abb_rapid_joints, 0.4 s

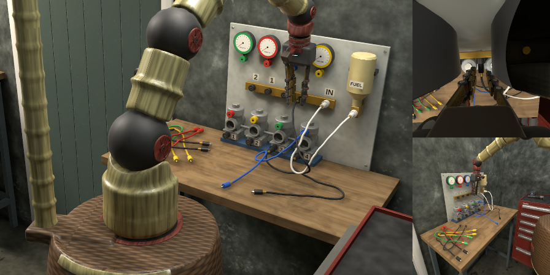R joints 25 29 16 71 0 55 -2, 692 -310 214, 13 -6 -99, -39 -92 0, 26. Torso joints 241. Base. Camera -915 -298 746, 91 15 -39, 18 -98 3
MoveAbsJ [25.3,28.7,16.3,71.1,0.5,55.2,-2.5], vmax, fine, tool0;
g_MoveTo 26.3;
Set_torso [240.8];
Set_base [0.0,0.0,0.0];

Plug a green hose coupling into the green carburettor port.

MoveAbsJ [22.7,25.2,15.6,72.7,-0.4,58.1,2.8], vmax, fine, tool0;
